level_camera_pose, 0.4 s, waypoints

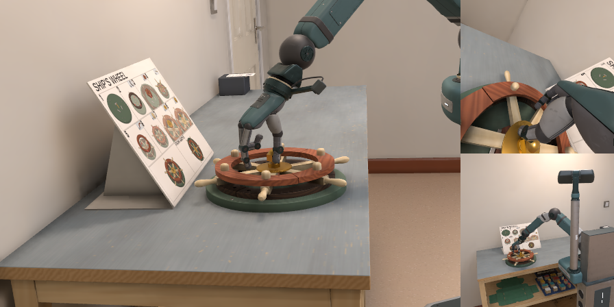R 39 342 1248, 1 100 0, -88 1 -47, 31, tips 22 15 125, 15 78 126, 7 43 74. Base. Camera 417, -2 25 97, 100 7 0
R510586562501600500412501453031t500500500i500500500m500500500 B500500500

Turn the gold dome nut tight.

R507585567500600500410500455025t488505499
